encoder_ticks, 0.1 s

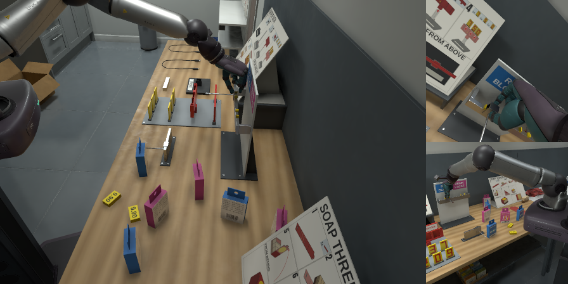R joints -39 69 -62 71 62 27 -2, 764 43 244, 13 -4 -99, 92 -37 13, 5, tips 15 31 124, 16 58 125, 6 45 63, -10 43 56, -22 42 51. Torso joints 822. Camera 382 -717 702, 29 72 -63, 94 -34 4
1609,2834,1348,2856,2751,2360,2028,5,15,31,124,16,58,125,6,45,63,-10,43,56,-22,42,51,822

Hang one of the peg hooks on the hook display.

1615,2846,1363,2856,2756,2345,2024,0,16,44,120,18,45,120,6,45,63,-10,43,56,-21,41,52,822
